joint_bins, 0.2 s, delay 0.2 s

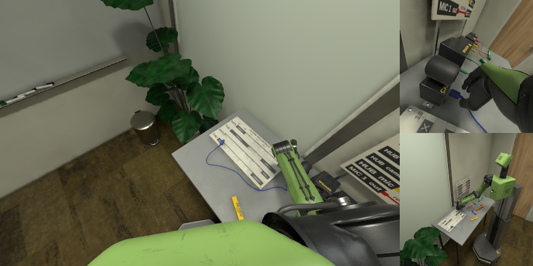R joints 2 27 70 -101 146, 295 -472 55, 5 -14 -99, -88 -47 2, 23, tips 15 28 124, 24 66 126, 7 66 126, -10 40 67. Torso joints 932. Base. Head -9 57. Camera 119 -11 845, 53 -8 -84, -15 -99 0

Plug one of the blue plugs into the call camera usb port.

131 128 120 134 127 61 128 128 128 128 128 128 128 128 128 128 128 128 128 128 128 128 128 128
